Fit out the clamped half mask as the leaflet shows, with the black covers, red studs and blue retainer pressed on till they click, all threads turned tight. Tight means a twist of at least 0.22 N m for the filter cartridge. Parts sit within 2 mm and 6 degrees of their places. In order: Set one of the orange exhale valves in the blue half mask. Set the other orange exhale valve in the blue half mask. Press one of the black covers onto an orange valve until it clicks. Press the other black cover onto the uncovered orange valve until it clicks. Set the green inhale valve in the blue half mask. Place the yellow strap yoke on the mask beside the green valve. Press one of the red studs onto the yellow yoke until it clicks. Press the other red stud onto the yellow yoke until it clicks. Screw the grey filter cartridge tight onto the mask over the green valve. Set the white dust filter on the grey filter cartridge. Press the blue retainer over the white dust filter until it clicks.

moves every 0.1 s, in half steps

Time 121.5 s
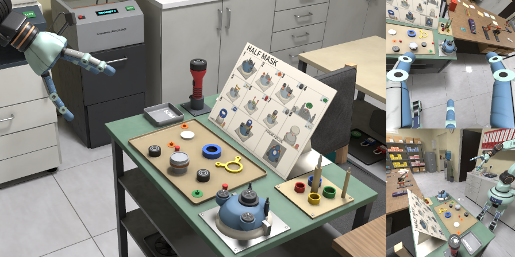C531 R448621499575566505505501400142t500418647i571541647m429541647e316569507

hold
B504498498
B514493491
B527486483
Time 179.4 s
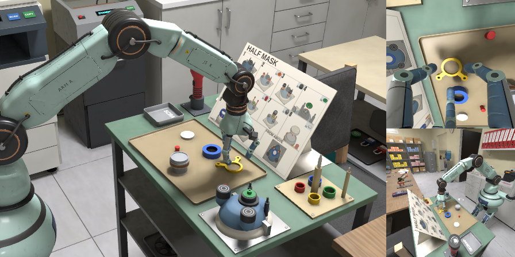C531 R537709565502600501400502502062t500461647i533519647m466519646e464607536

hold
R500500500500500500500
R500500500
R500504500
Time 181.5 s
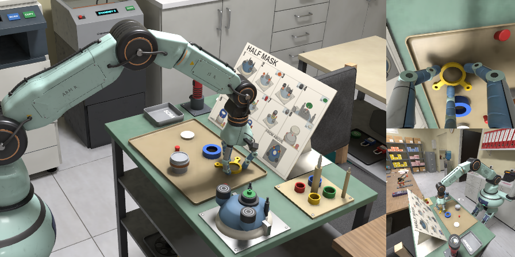C531 R537718565500600500400500503051t500470646i533518647m472516647e468613537

Rm505497498
hold
hold
R500488500
R499470497502504494500
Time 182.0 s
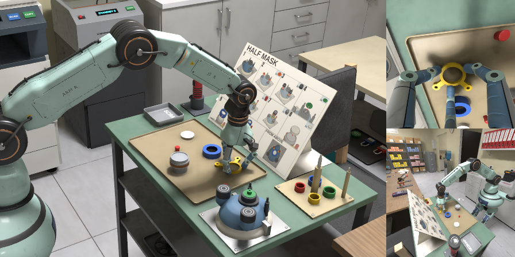C531 R537717565500600500400500503049t500471646i532518646m473516646e467612537

R498450487510516478500m505498499
R497440471517526464500
R498436453523538459500
R501444437526546463500
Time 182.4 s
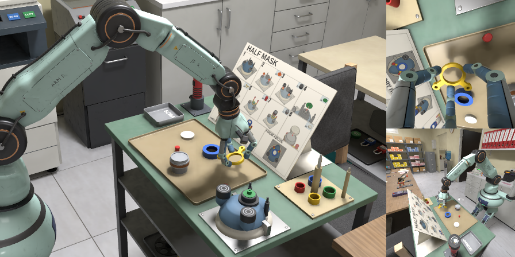C531 R538705560523597509405521523049t500471646i532518646m473516646e457594530

R504450425525554471500
R503456420523560483500
R506460417524564494500
R508466413522564504500
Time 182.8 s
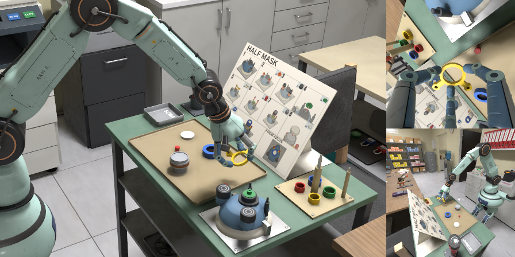C531 R539695543543590511429526565049t500471646i532518646m473516646e448583522

R508472412520564509500
R510474412518564515500
R510478412514560526500
R510482412508556537500
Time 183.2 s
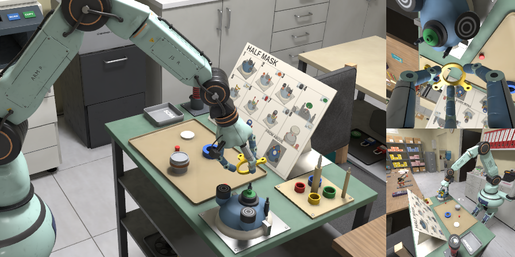C531 R541689524536593505465508593049t500471646i532518646m473516646e447582515

R513490417503548544500
R512498426501538545500
R509508444499526538500
R506514466499516527500
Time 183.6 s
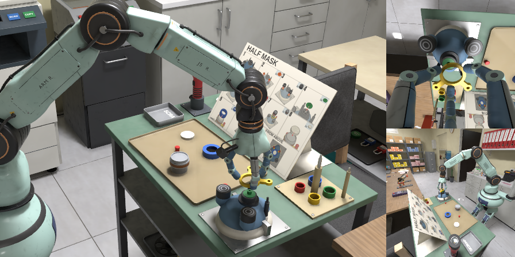C531 R542688508506600500493500600049t500471646i532518646m473516646e459591510

R501512485
hold
hold
R500500500
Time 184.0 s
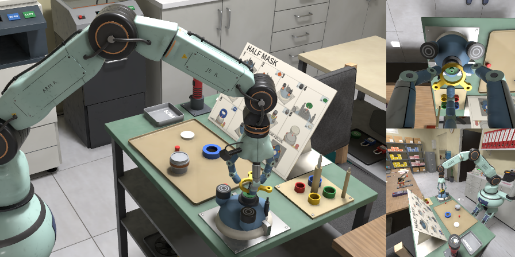C531 R542690506501600500496500600049t500471646i532518646m473516646e462594509

hold
R503508499499498502500
R502516501499496502500
R500520500
